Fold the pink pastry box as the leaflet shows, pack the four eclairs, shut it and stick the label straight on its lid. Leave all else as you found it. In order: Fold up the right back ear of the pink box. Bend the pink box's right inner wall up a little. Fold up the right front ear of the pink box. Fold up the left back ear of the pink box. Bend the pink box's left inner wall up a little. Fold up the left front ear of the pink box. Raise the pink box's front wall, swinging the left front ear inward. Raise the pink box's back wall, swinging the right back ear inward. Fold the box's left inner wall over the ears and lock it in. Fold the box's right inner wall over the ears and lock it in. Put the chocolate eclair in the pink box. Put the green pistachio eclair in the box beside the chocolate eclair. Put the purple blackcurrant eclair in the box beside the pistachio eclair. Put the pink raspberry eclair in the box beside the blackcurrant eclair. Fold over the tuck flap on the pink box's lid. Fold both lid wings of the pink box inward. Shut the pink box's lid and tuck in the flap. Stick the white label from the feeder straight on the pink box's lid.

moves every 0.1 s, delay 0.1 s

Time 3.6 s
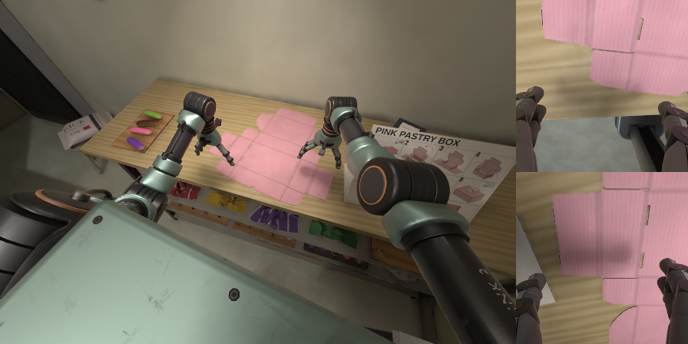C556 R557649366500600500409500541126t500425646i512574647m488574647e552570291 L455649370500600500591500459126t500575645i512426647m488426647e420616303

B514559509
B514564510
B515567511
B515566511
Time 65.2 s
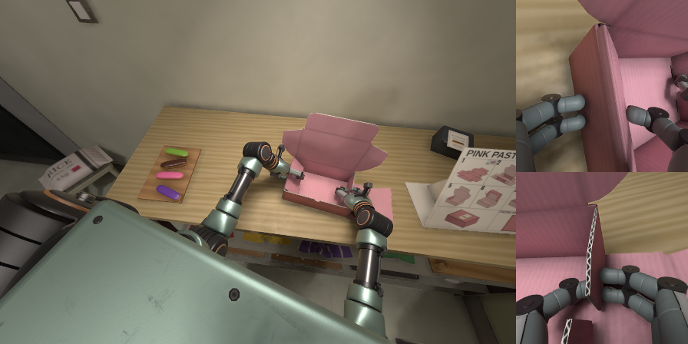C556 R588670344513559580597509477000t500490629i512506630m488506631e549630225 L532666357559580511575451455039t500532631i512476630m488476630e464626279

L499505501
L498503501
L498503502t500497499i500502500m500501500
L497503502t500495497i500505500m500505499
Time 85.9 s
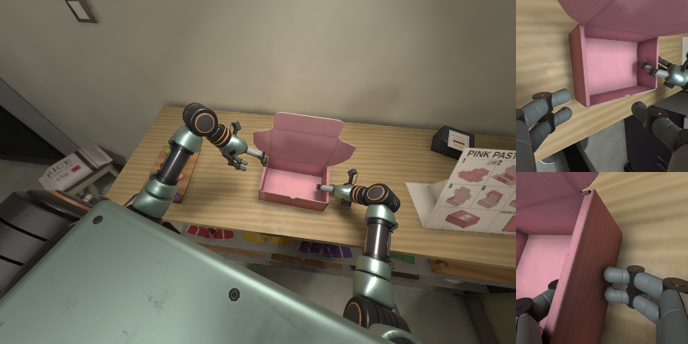C556 R563668345460572557590543509014t500480630i512511631m488510630e556626238 L490628345553584505582450471069t500543643i512457645m488457645e414618290

Rt500496500i500504500m500504500 L491497499t500501501
Rt500497500i500503500m500503500
Rt500501500i500505500m500505500 Lt500501500
Rt500504500i500504500m500504500
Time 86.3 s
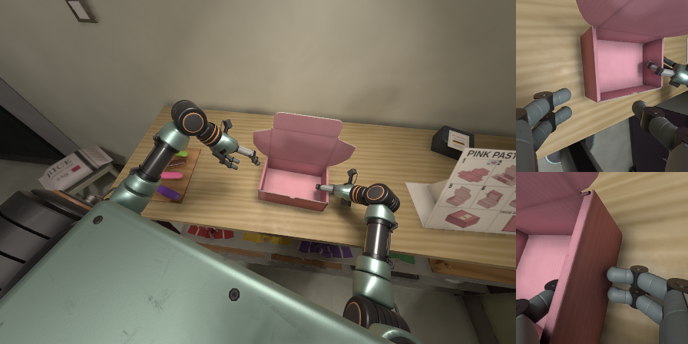C556 R563668346460572557590543509020t500477630i512514630m488514630e556626238 L488628346553585506582451471069t500544644i512457645m488457645e409615290

R500498499499500500500t500501500i500506500m500506500
R500496499497500501500t500501500
R501493499495500501500t500498500i500504500m500504500
R501487498493500503500t500497500i500504500m500504500
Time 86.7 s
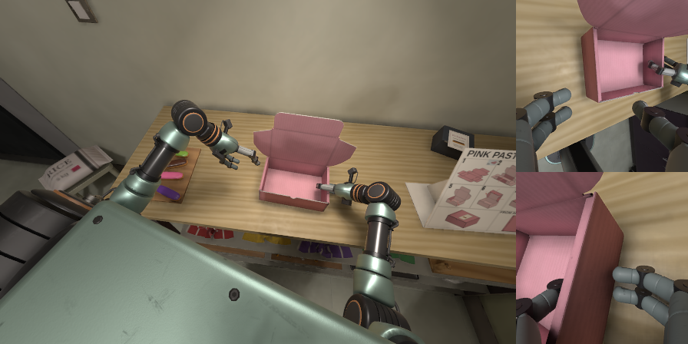C556 R563667346459574554589544507024t500478629i512520630m488520630e556625240 L488628346553585506582451471069t500544644i512457645m488457645e409615290

R500481499491499504500m500504500
R500476498490498505500t500496500i500504500m500505500
R499473496489498506500m500503500
R497470492488498509500t500496500i500505500m500504500
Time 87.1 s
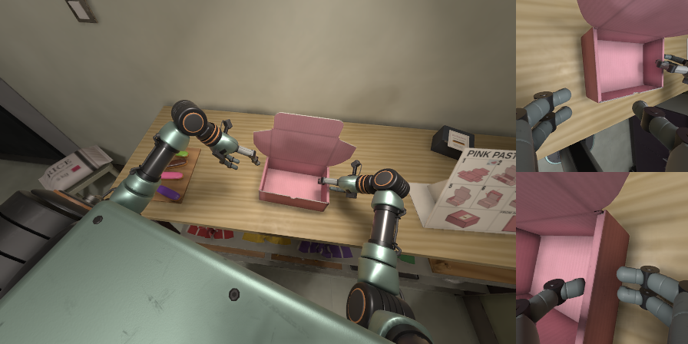C556 R563658345453577543586551502033t500474629i512524631m488525630e560622246 L488628346553585506582451471069t500544644i512457645m488457645e409615290

R496469488487498511500i500503500
R499470484488498510500t500495500i500505500m500505500
R504472482491498508500t500497500i500503500m500503500
R512476479496498505500t500495501i500505501m500505501
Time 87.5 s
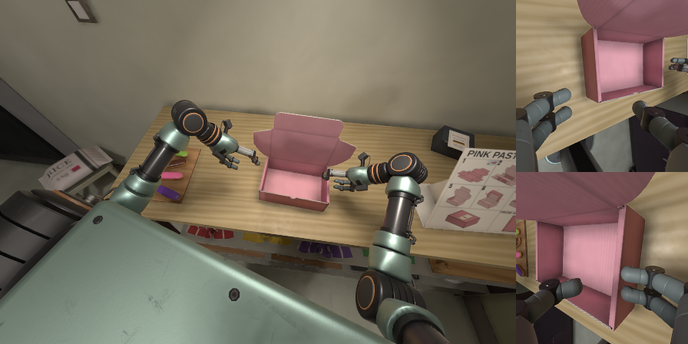C556 R562647339443576530579561495040t500471629i512528631m488528630e564620250 L488628346553585506582451471069t500544644i512457645m488457645e409615290

R519478477t500498500i500503500m500503500
R522480475501500500500t500495503i500506504m500506504
R521481476t500496504i500505505m500505505
R521480476501500500500t500494507i500505506m500506507
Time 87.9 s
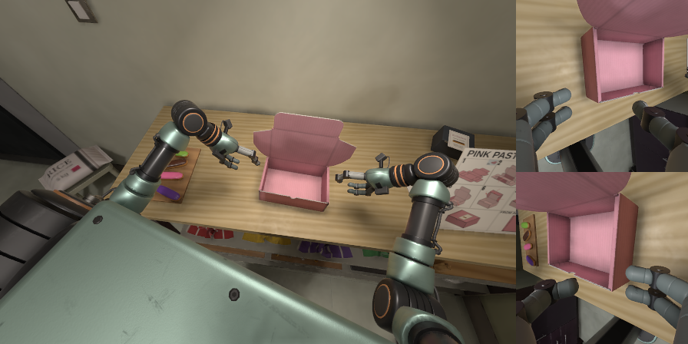C556 R570637329441575529578563495052t500465632i512535634m488535634e574621244 L488628346553585506582451471069t500544644i512457645m488457645e409615290

R520481478501499500500i500503505
R513488486i500502503
Rt500498502
Rt500499500
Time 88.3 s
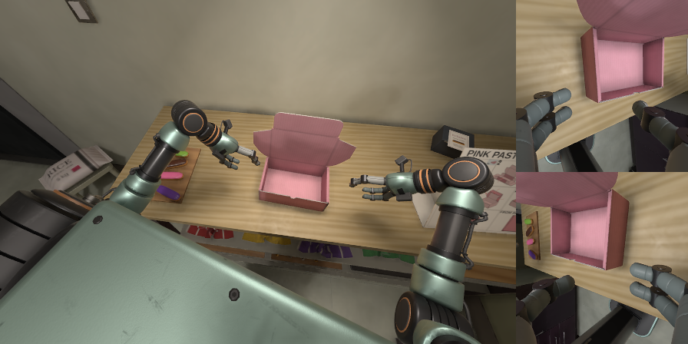C556 R576632323441575529578563496060t500461638i512538639m488538638e580620240 L487628346553585506582451471069t500544644i512457645m488457645e409615290

L499499499
hold
hold
R501499497
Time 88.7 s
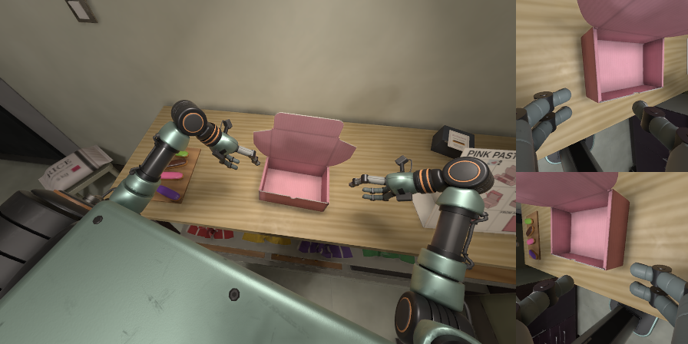C556 R576632323441575529578563496061t500460637i512538639m488538638e581620240 L488628345553585506582451471069t500544644i512457645m488457645e409615290

R501498496 L499498498
hold
hold
hold
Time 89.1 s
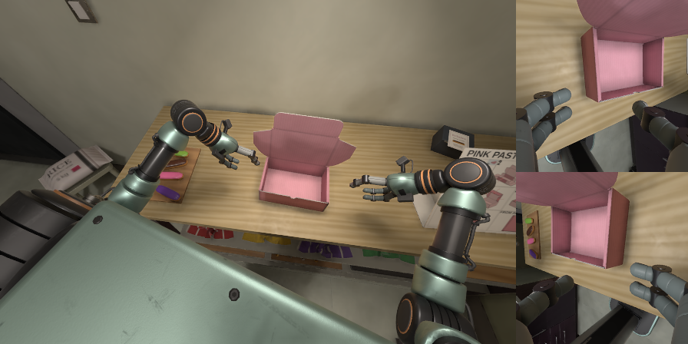C556 R576632323441575529578563496061t500460637i512538639m488538638e581620239 L487627345553585506582451471070t500544644i512457645m488457645e408615290

Lt500501500i500499500m500499500
Lt500506502i500494502m500494502
Lt500515504i500488503m500488503
Lt500522503i500477502m500477502
Lt500522500i500479500m500479500
Lt500516498
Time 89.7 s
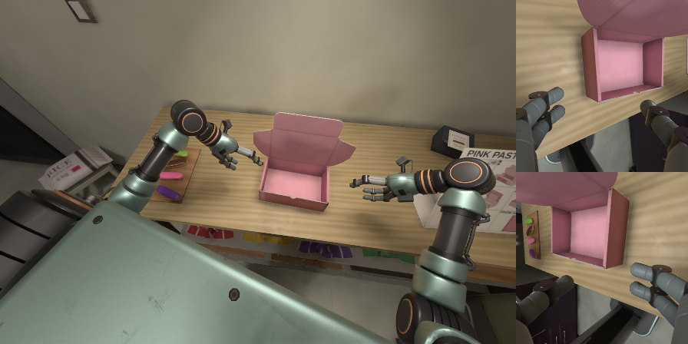C556 R576632323441575529578563496061t500460637i512538639m488538638e581620239 L487627345553585506582451471097t500558648i512444648m488444648e408615290

Lt500509498i500490498m500490498
Lt500505499
hold
hold
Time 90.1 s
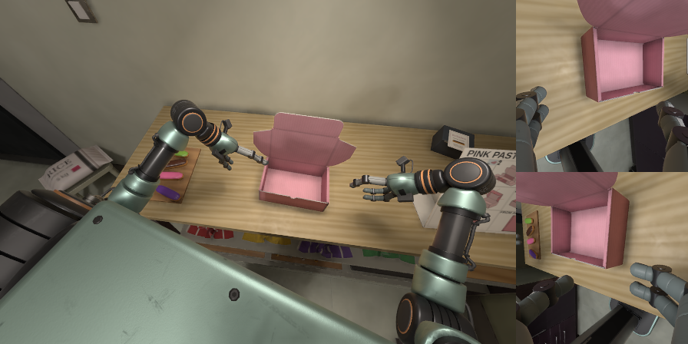C556 R576632323441575529578563496061t500460637i512538639m488538638e581620239 L487627345553585506582451471126t500575646i512427647m488427647e408615290

Rt500494504i500506503m500506504
Rt500482509i500518508m500517508
Rt500472509i500529508m500528508
Rt500472504i500527504m500527504
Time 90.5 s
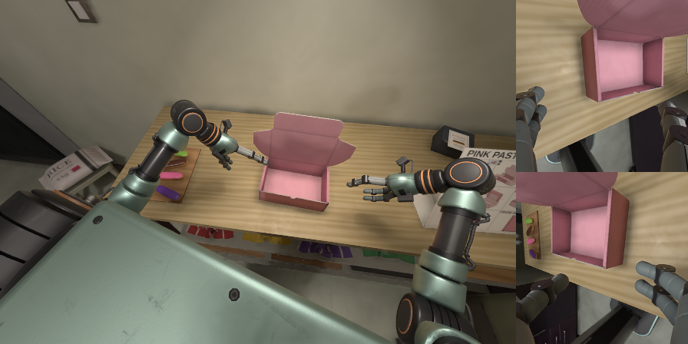C556 R576632323441575529578563496095t500443646i512556646m488555646e581620239 L487627345553585506582451471126t500576646i512427646m488427647e408615290

Rt500483500i500514501m500515501
Ri500508499m500509499
Rt500496499m500504500
Rt500498500
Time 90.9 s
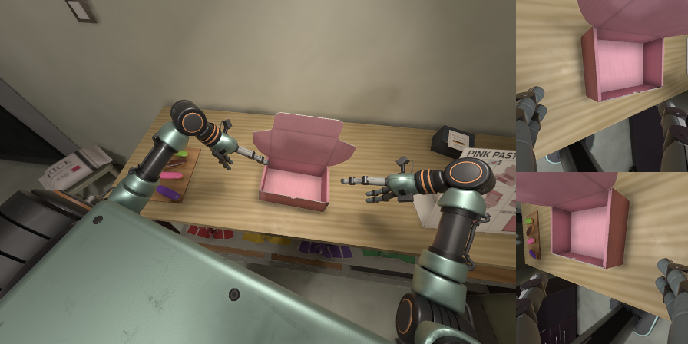C556 R576632323441575529578563496126t500426646i512573646m488574646e581620239 L487627345553585506582451471126t500576646i512427646m488427647e408615290

Rt500499500i500501500
R500499499501501500500t500502500i500499500m500499500 L497500499t500497500i500501500m500501500
R500499500502503500500t500505502i500495502m500496502 L488502502502503502500t500495501i500504501m500504501
R499498500502505500500t500504500i500495500m500496500 L479505506504507504500t500496500i500505500m500504500
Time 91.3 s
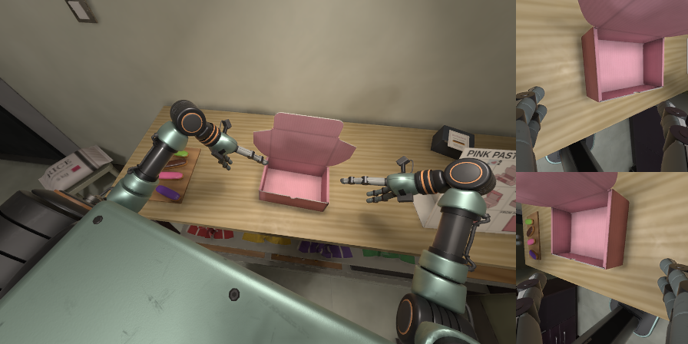C556 R576632323441575531578563496126t500427646i512572647m488573647e581621238 L485628346552585506582452469126t500573646i512428647m488428647e405613290

R499498501502506500500t500504500m500496500 L475506508505508504500i500501500m500501500
R499498501502507500500t500502499i500497499 L474506508505508504500t500494502i500505502m500505502
R499499501502507500500t500503499i500497499m500497499 L474506508504508504500t500498500i500503500m500503500
R500499501502506500500t500503499i500495500m500497499 L474506508504509505500t500497499
